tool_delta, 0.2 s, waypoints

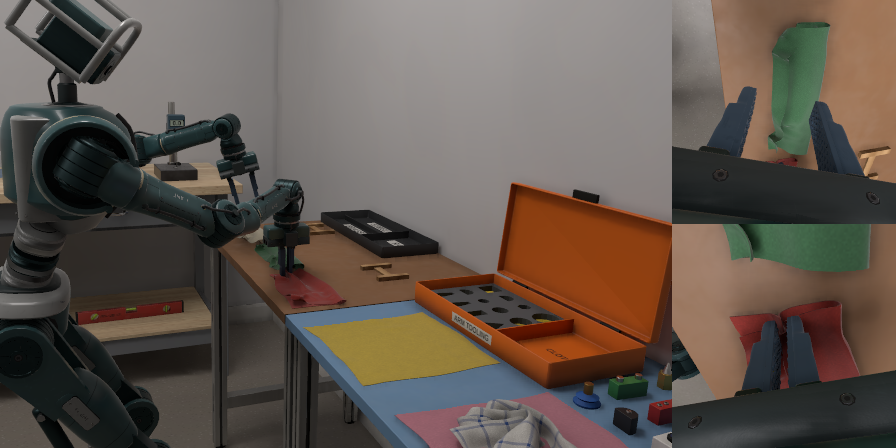R -113 512 1658, 0 100 2, 93 -1 38, 8. L -242 363 1865, 25 96 10, 94 -26 20, 46. Base. Camera 526, 1 23 97, 100 -3 0

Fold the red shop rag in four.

R495501493500499501497 L500500501 B500500500
